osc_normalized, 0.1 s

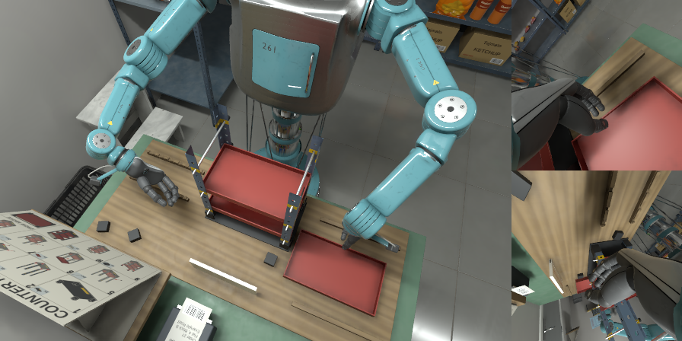R 604 -145 1024, 49 86 -15, -64 24 -73, 16, tips 15 31 124, 24 62 125, 7 62 125. L 485 344 919, 38 -3 -92, 93 3 38, 16, tips 15 -31 124, 24 -62 126, 6 -62 125. Base. Camera 834 218 1785, -46 -20 -86, -39 92 -1

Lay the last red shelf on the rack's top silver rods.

[0.000, 0.000, 0.000, 0.000, 0.000, 0.000, 0.66, 0.000, 0.000, 0.000, 0.000, 0.000, 0.000, 0.000, 0.000, 0.000, -0.002, -0.001, -0.037, 0.000, 0.003, -0.009, 0.67, 0.000, 0.000, 0.000, 0.000, 0.000, 0.000, 0.000, 0.000, 0.000, 0.000, 0.000, 0.000]
